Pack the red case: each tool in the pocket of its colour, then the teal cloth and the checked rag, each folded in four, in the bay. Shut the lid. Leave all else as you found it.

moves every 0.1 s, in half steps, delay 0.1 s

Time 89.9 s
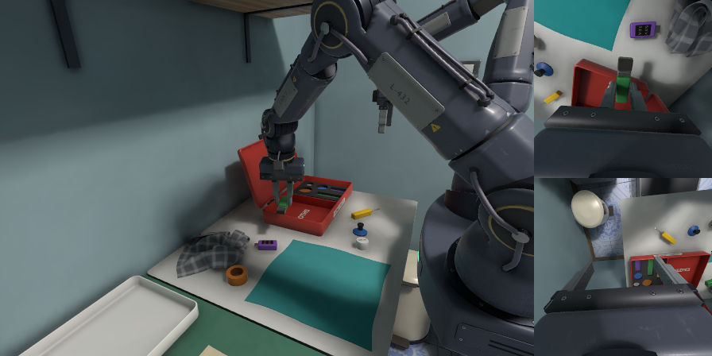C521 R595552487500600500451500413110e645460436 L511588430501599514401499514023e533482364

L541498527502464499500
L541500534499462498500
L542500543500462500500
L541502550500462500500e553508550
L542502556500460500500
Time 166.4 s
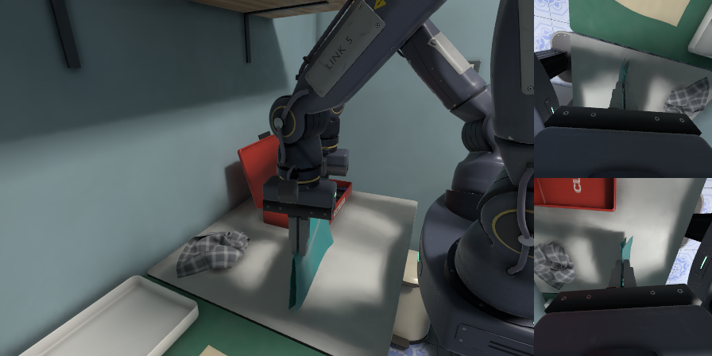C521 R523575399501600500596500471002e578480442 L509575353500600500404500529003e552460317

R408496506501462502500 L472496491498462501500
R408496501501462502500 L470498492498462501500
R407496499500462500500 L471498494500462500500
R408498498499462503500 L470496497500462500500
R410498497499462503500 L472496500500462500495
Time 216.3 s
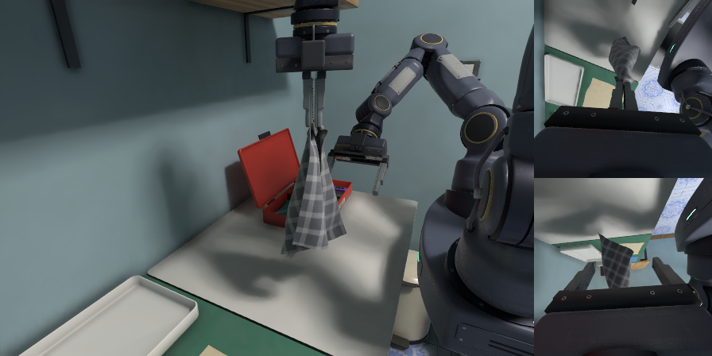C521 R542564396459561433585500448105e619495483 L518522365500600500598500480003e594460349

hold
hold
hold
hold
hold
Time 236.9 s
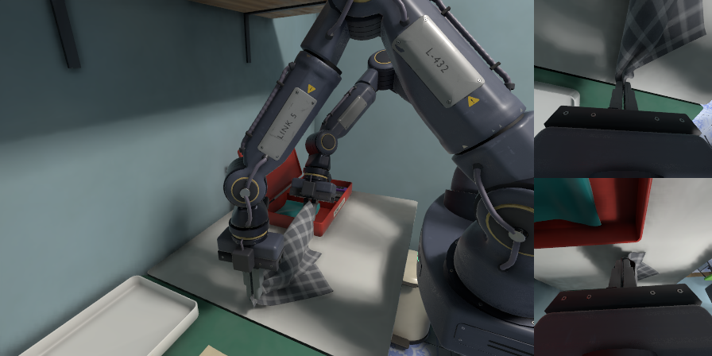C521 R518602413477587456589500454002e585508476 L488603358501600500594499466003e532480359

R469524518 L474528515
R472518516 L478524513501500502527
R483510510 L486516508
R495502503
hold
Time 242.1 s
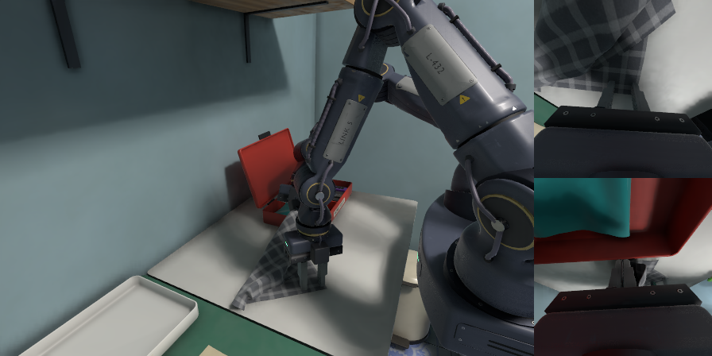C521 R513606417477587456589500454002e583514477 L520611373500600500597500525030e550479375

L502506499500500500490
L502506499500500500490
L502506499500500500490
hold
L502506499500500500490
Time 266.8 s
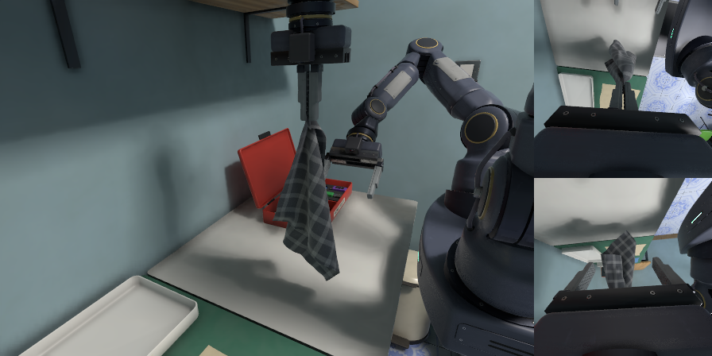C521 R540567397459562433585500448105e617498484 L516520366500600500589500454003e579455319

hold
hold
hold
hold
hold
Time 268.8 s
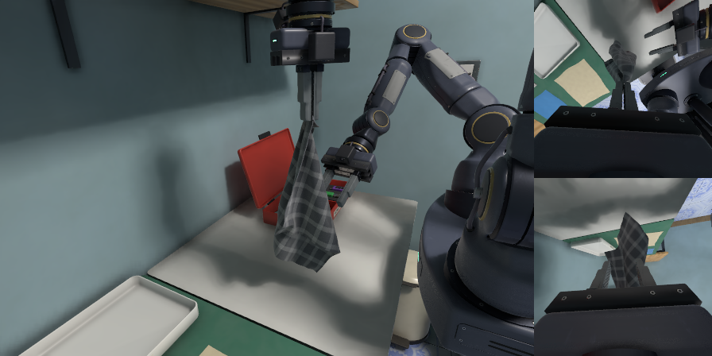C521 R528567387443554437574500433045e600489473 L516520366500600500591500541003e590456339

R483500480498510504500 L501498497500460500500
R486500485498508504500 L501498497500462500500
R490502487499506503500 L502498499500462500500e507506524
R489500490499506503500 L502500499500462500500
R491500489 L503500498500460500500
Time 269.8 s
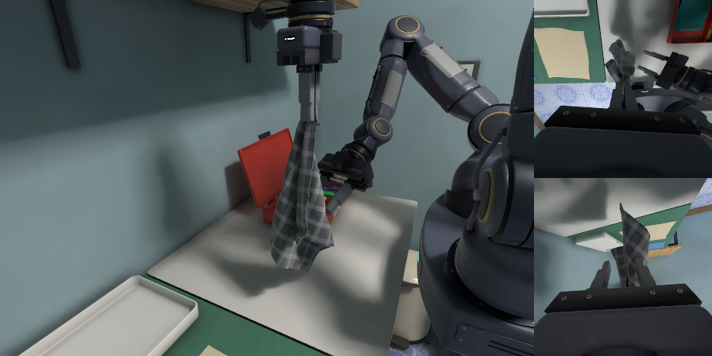C521 R523568382436550442568500426045e591485464 L516520366500600500558500582003e593460350

hold
hold
hold
hold
hold
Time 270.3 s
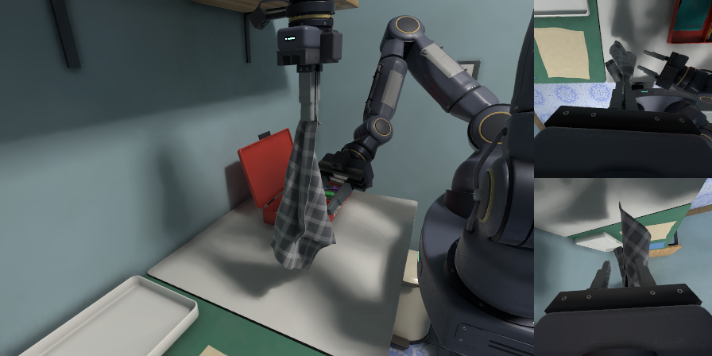C521 R523568382436550442568500426045e591485464 L516520366500600500558500581003e593460350

hold
hold
hold
hold
hold
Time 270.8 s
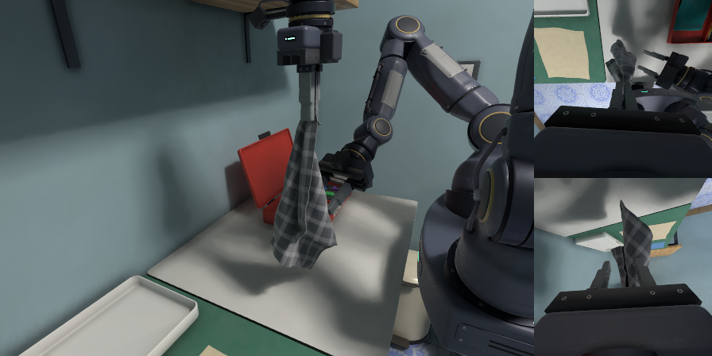C521 R523568382436550442568500426045e591485464 L516520366500600500558500581003e593460350

hold
hold
hold
hold
hold
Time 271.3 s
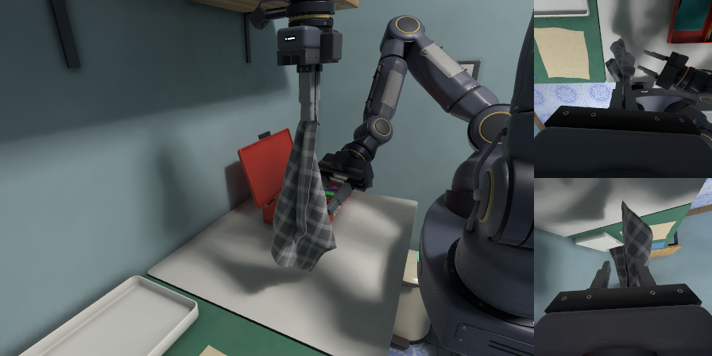C521 R523568382436550442568500426045e591485464 L516520366500600500558500581003e593460350

hold
hold
hold
hold
hold
hold
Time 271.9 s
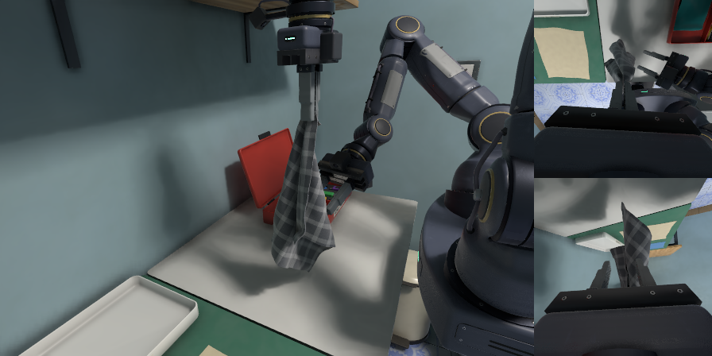C521 R523568382436550442568500426045e591485464 L516520366500600500558500581003e593460350

hold
hold
hold
hold
hold
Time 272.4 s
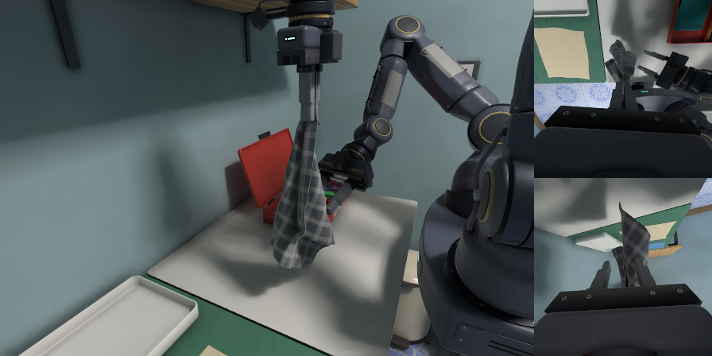C521 R523568382436550442568500426045e591485464 L516520366500600500558500581003e593460350

hold
hold
hold
R495500499500492500493
R489502497500482500500
R481504500500470500500
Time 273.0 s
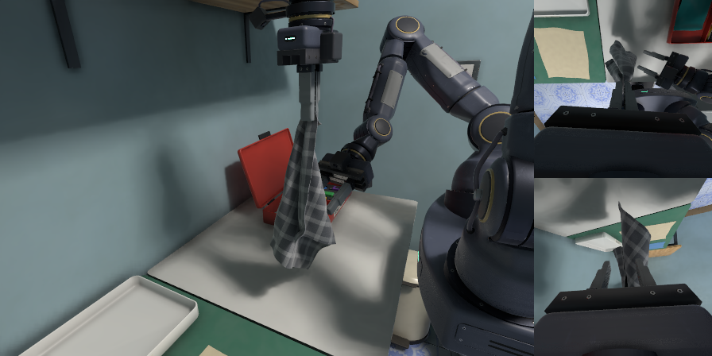C521 R522568382438550439570500429045e591489468 L516520366500600500558500581003e593460350

R478504502500464500500
R474504506500462500500
R475502505500462500500
R477502504500462500500e485624537
R479504503500464500500
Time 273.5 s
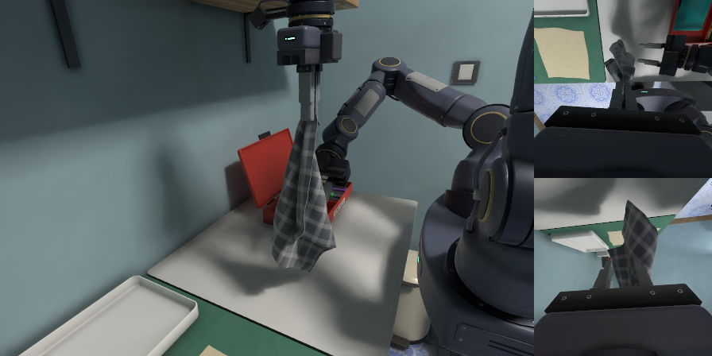C521 R515569383463551422590500457038e589519483 L516520366500600500558500581003e593460350

R483504503500470500500
R488502503500476500500
hold
R499498498500496500500
hold
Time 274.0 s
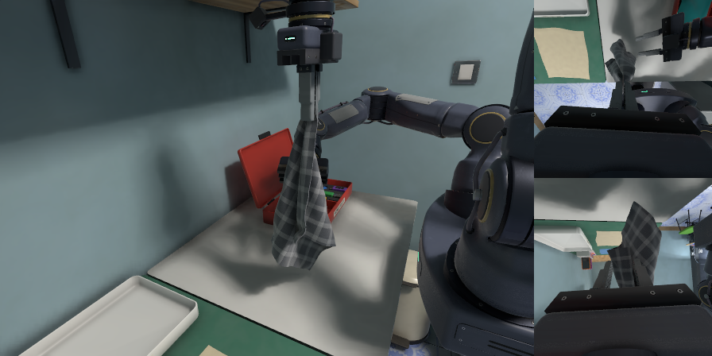C521 R512570384477550417596500473038e585530483 L516520366500600500558500581003e593460350

hold
hold
R502500499
hold
hold
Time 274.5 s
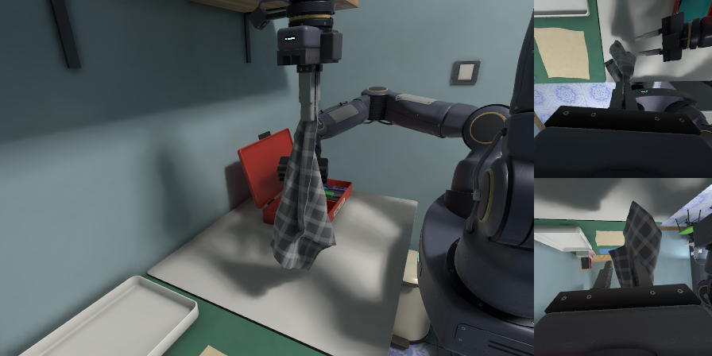C521 R512570384477550417596500473038e585530483 L516520366500600500558500581003e593460350

hold
hold
hold
hold
hold
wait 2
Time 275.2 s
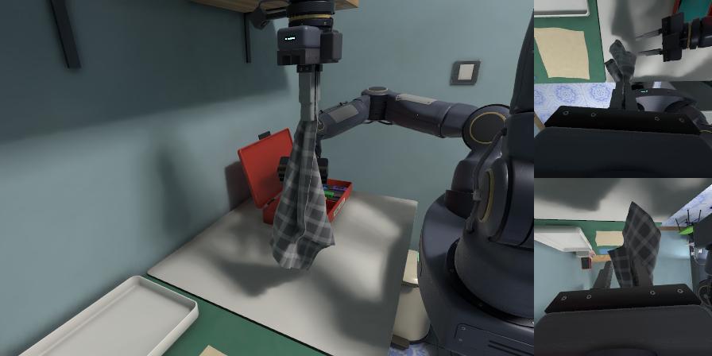C521 R512570384477550417596500473038e585530483 L516520366500600500558500581003e593460350

hold
hold
hold
hold
hold
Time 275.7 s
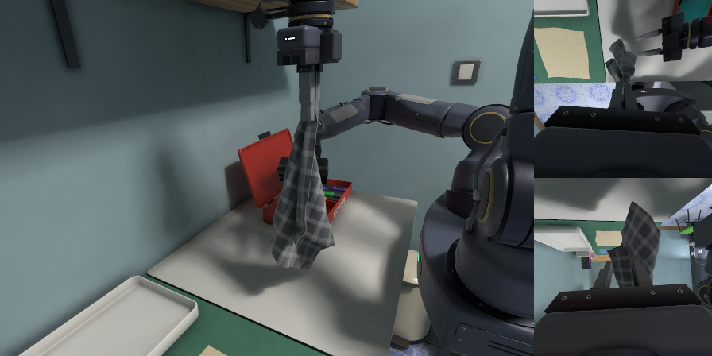C521 R512570384477550417596500473038e585530483 L516520366500600500558500581003e593460350

hold
hold
hold
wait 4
R506488515 L501500497500506500500
R513478534 L501500497500514500500
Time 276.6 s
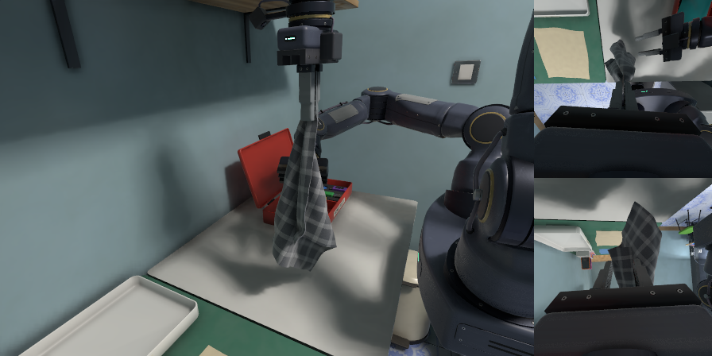C521 R512570384477550417596500473038e586530483 L516520366500600500558500581003e593460350

R523468547 L502498499501524502500
R533466543 L503498498501532502500
R538468529 L503498498500542500500
R543476514500502500500 L501500497500552500500
R544482500500504500500 L501498497500560500500
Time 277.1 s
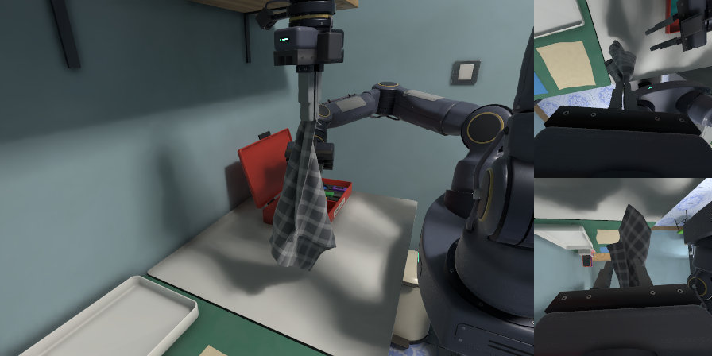C521 R519562394476550417596500473038e597525488 L516520366500600500578500562003e591458343

R544486492 L502498496500566500500e477486446
R543488491500502500500 L502498499500570500500
R537490492500502500500 L502500499501570502500
R525492495 L502500499501572502500
L502498496500570500500
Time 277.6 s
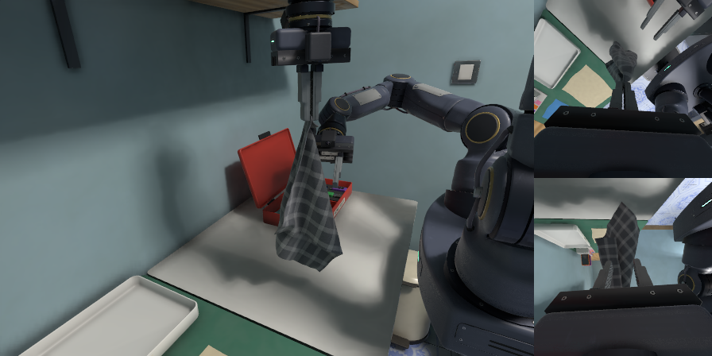C521 R529559393474550418595500470038e605520490 L516520366500600500600500507003e586455329

L501498497500570500500
L501498497500572500500
L502500499500572500500
L502500499500572500500
L502498499502570499500
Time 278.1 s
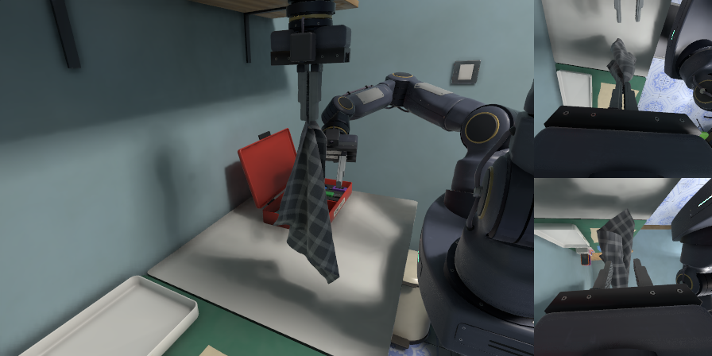C521 R530559393474550418595500470038e605521490 L516520366500600500585500447003e579455319

L503498498502570499500
L503498498500570500500
L502500496500572500500
L502498499500570500500
L502498499501570502500
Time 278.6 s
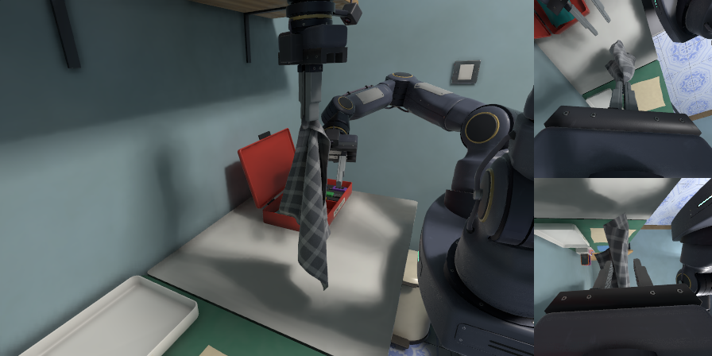C521 R530559393474550418595500470038e605521490 L516520366500600500537500407003e573456312

L502498499501572502500
L502500496500572500500
L502500496500572500500
L502498499500568500500
L502498499500564500500
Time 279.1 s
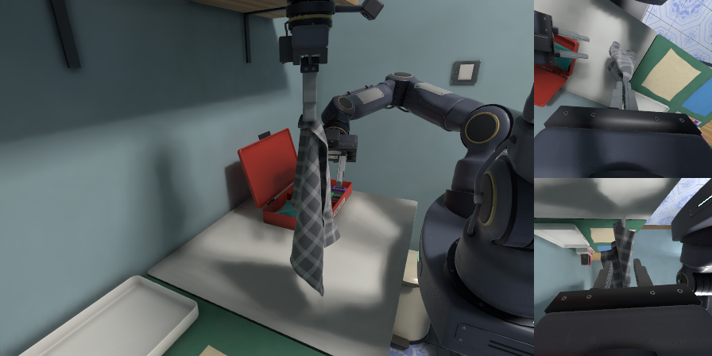C521 R530559393474550418595500470038e605521490 L516520366500600500475500403003e570457309

L502498499500556500500
L503500498501548502500
L503500498501538502500
L502500499500528500500
L502498499500520500500
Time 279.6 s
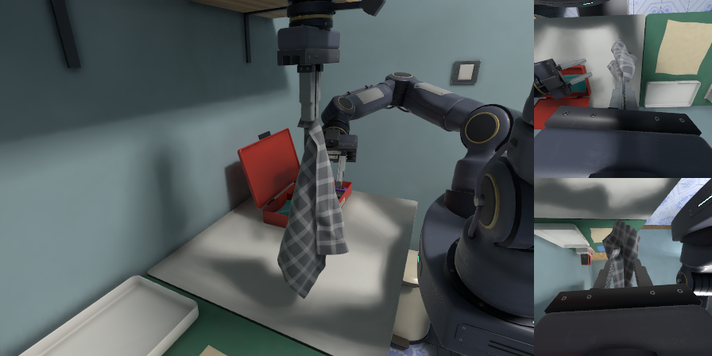C521 R530559392474550418595500470038e605521490 L516520366500600500436500423003e569457308

L502498499500510500500
L503498498500504500500
hold
L502498499
hold
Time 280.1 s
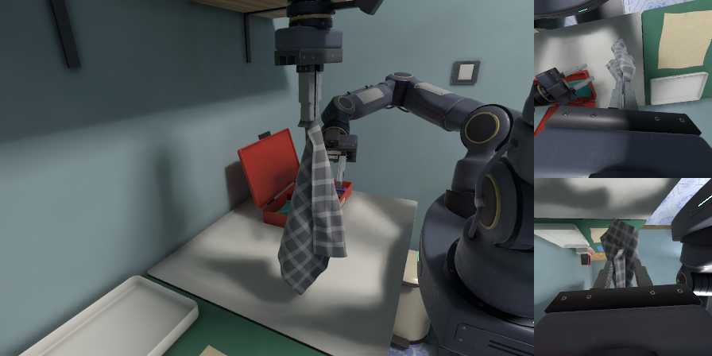C521 R530559393474550418595500470038e605521490 L516520366500600500431500427003e569457308

hold
hold
hold
hold
hold
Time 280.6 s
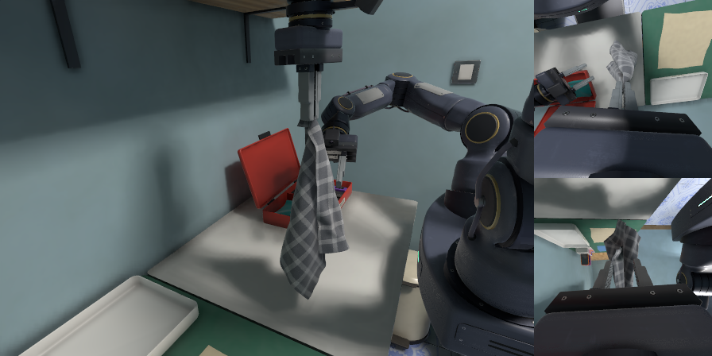C521 R530559393474550418595500470038e605521490 L516520366500600500431500427003e569457308

hold
hold
hold
hold
hold
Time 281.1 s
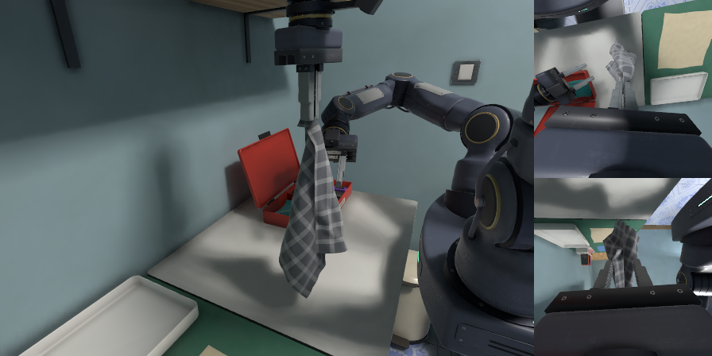C521 R530559393474550418595500470038e605521490 L516520366500600500431500427003e569457308

hold
hold
hold
hold
hold
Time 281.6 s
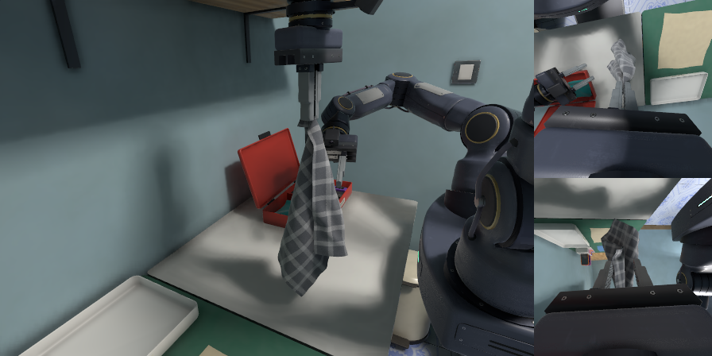C521 R530559393474550418595500470038e605521490 L516520366500600500431500427003e569457308

hold
hold
hold
hold
hold
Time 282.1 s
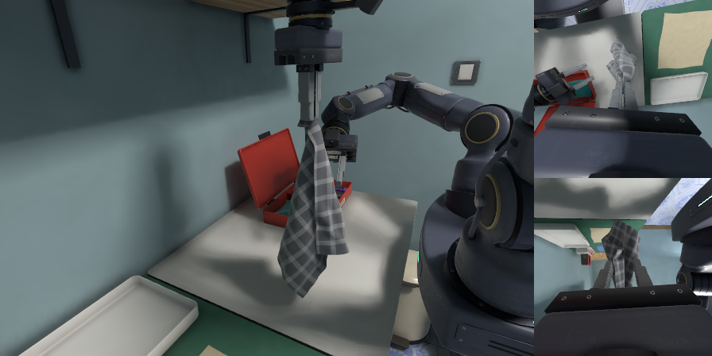C521 R530559393474550418595500470038e605521490 L516520366500600500431500427003e569457308

hold
hold
hold
hold
hold
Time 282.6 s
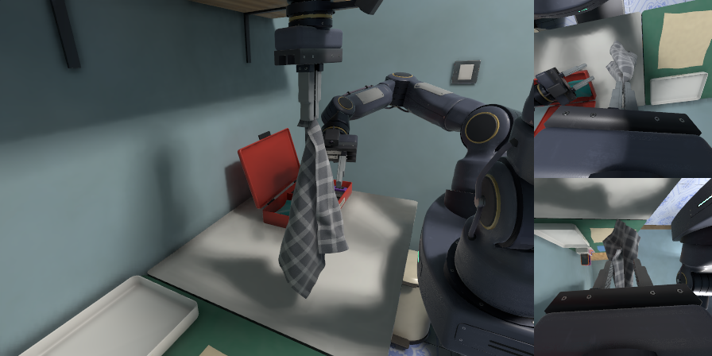C521 R530559393474550418595500470038e605521490 L516520366500600500431500427003e569457308

hold
hold
hold
hold
hold
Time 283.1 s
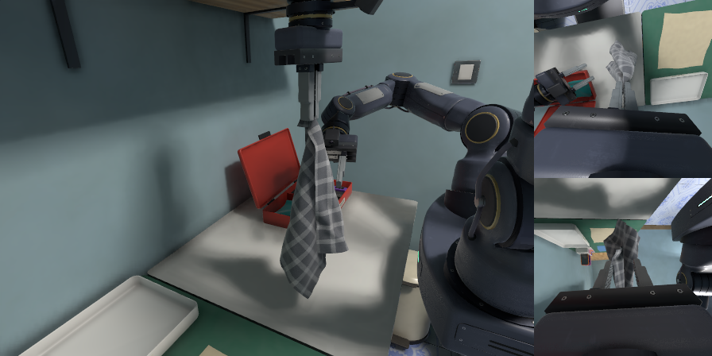C521 R530559393474550418595500470038e605521490 L516520366500600500431500427003e569457308

hold
hold
hold
hold
hold
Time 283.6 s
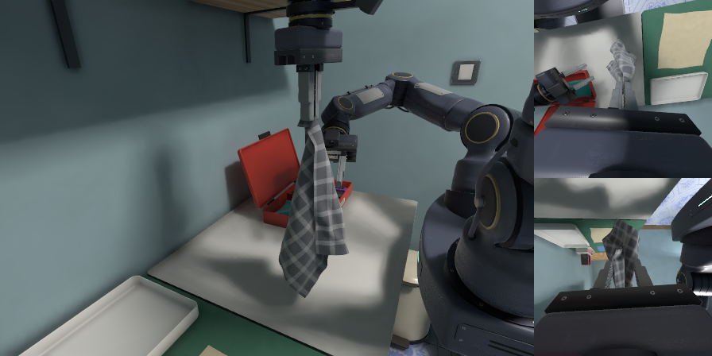C521 R530559393474550418595500470038e605521490 L516520366500600500431500427003e569457308

hold
hold
hold
hold
hold
hold
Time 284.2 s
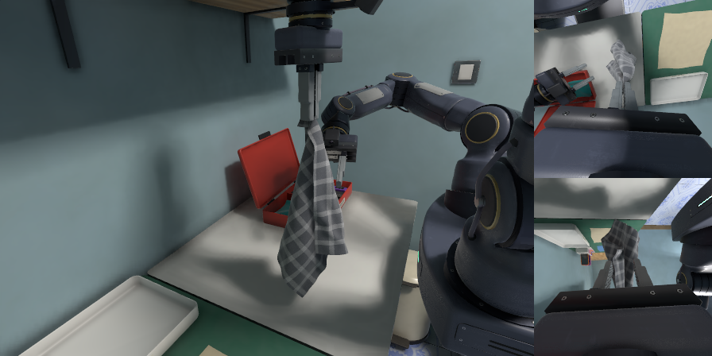C521 R530559393474550418595500470038e605521490 L516520366500600500431500427003e569457308

hold
hold
hold
hold
hold
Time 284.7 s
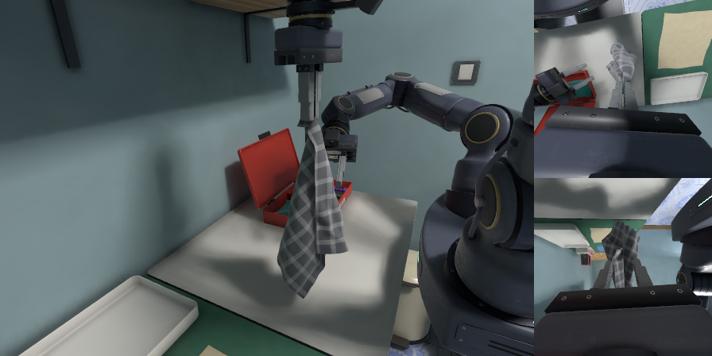C521 R530559393474550418595500470038e605521490 L516520366500600500431500427003e569457308

hold
hold
hold
hold
hold
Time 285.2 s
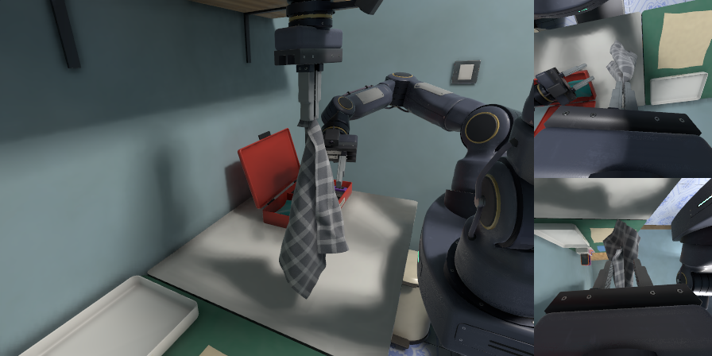C521 R530559393474550418595500470038e605521490 L516520366500600500431500427003e569457308

R485504486500492500506
R468510473500482500500
R461518458500478500500
R468522454500484500500 L501500497
R479522449500490500500e445524477
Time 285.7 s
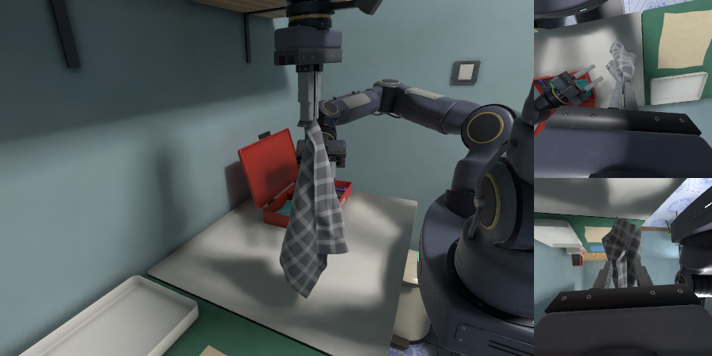C521 R523562385485550415598500482044e591526486 L516520366500600500431500427003e569457308

R488524449e455518478
R494524450
R493520457
R496512474
hold
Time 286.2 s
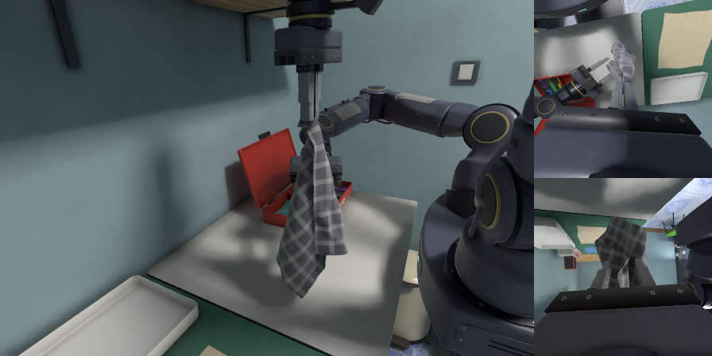C521 R520568374486550415599500484044e582529481 L516520366500600500431500427003e569457308

hold
R503498501500502500460
R502498499500500500460
R502498499500500500460
hold
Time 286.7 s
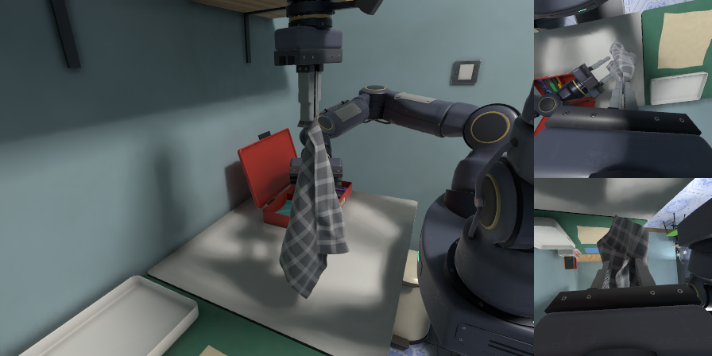C521 R520568374486550415599500484036e582529481 L516520366500600500431500427003e569457308

R503498501500500500464
hold
R502500499
hold
hold
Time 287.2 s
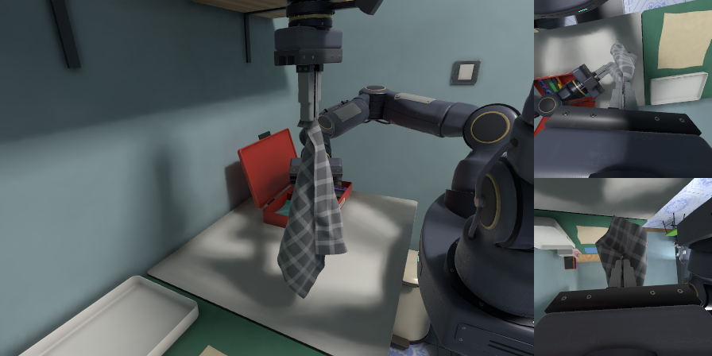C521 R520568374486550415599500484002e582529481 L516520366500600500431500427003e569457308

R502496499
R502494499
R502492499
R502492499
hold
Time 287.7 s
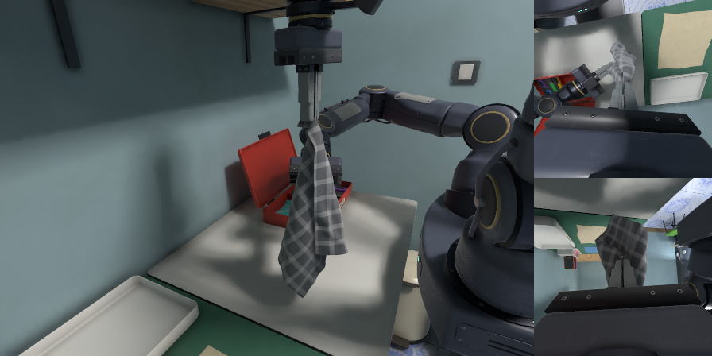C521 R520567374486550415599500484002e582528481 L516520366500600500431500427003e569457308

hold
hold
hold
hold
hold
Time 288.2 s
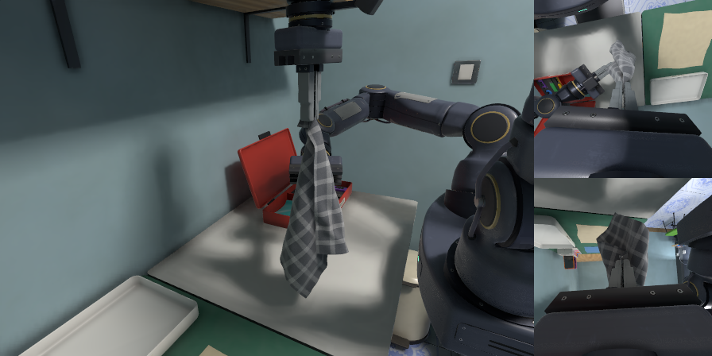C521 R520566374486550415599500484002e582528481 L516520366500600500431500427003e569457308

hold
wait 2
R503498501 L502500499
R510494508508504498500 L500506493
R515488517518506494500 L500514484500498500500
R521480525525508492500 L499516479
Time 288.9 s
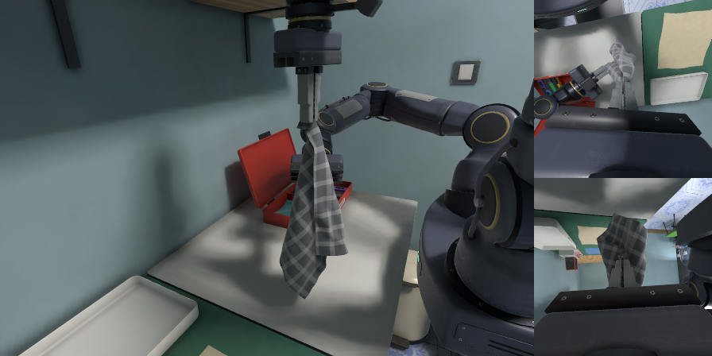C521 R522566376485555418598499481002e584522481 L516521365500600500432500427003e569457307

R524476530532510488500 L499518479500496500500
R527474533535510489500 L504522479
R528474532535510489500 L509526476500496500500
R533470532534510487500 L515530475
R535468528534512487500 L520530474501498502500
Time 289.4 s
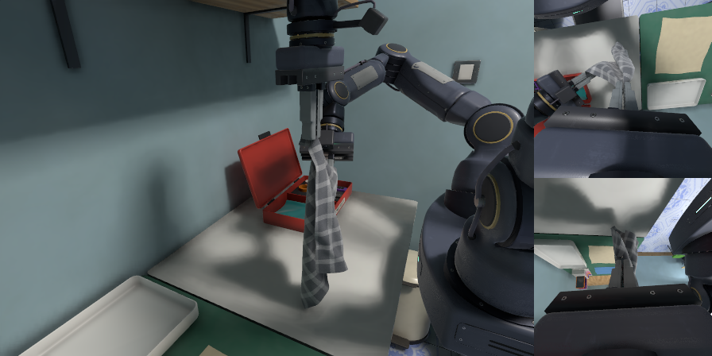C521 R528559384485578439596496472002e592496474 L517528359500600500434500425003e567459299

R537466527534512487500 L522530475501498502500e480524447
R539462523534510487500 L525528476500496500500e478526448
R543462518534510487500 L530524480
R545462513536510486500 L535522481
R550464505536510486500 L535520481500498500500
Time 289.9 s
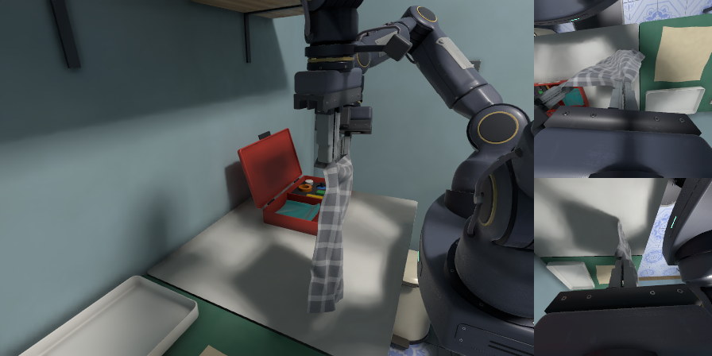C521 R538550390490594467592496461002e600477461 L524535354500600500435500424003e562466286

R553462499534510487500 L534520482
R558462496534512487500 L530516487
R558462491532512488500 L524510490
R549470492527508491500 L521508492500498500500
R538478494521506492500 L519508493
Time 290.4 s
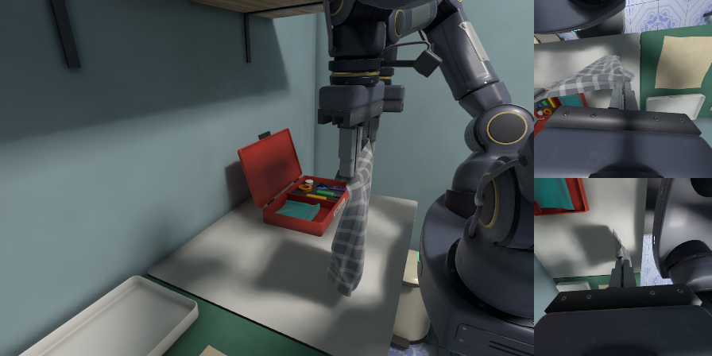C521 R551541389498600495588500452002e604468449 L530539350500600501436500423003e560471279

R521488497e492498491 L514506496
R509494499503502498500
hold
hold
hold
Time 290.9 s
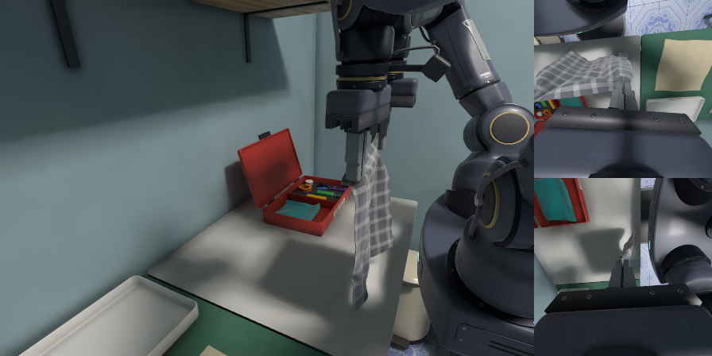C521 R554539389500600500587500451002e603467448 L531540350500600501437500423003e560472277

hold
hold
L505498501
hold
hold
